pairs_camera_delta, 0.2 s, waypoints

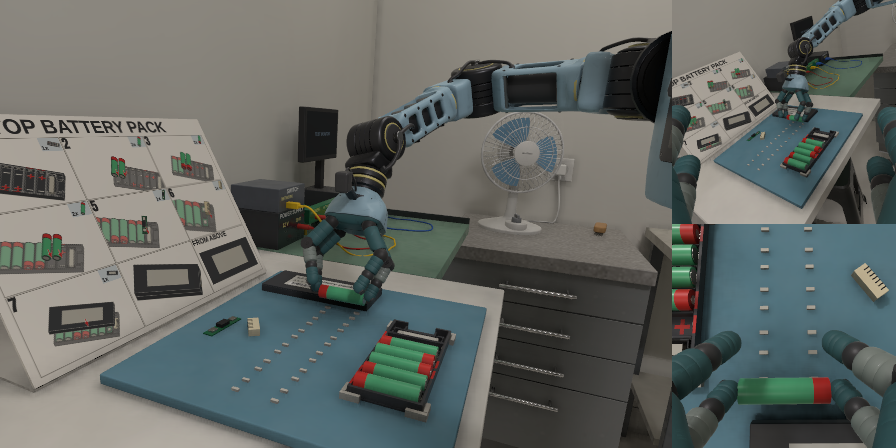R 5 79 619, -25 91 -32, -92 -12 36, 49, tips 19 -34 131, 19 31 130, -19 39 131, -19 -39 131. L 172 -39 144, -29 -15 94, 92 24 32, 112, tips 19 66 131, 19 -66 131, -19 -66 131, -19 66 131. Base. Camera 276, 4 -97 -22

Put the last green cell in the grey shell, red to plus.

R: position x=+31 y=-4 z=-36 rotation rx=+0.6 ry=+0.1 rz=-0.5 grip=+8 thumb thumb_x=+0 thumb_y=-2 thumb_z=+0 index index_x=+0 index_y=+5 index_z=+0 middle middle_x=+0 middle_y=-4 middle_z=+0 ring ring_x=+0 ring_y=+3 ring_z=+0 | L: position x=+0 y=+0 z=+0 rotation rx=+0.0 ry=+0.0 rz=+0.1
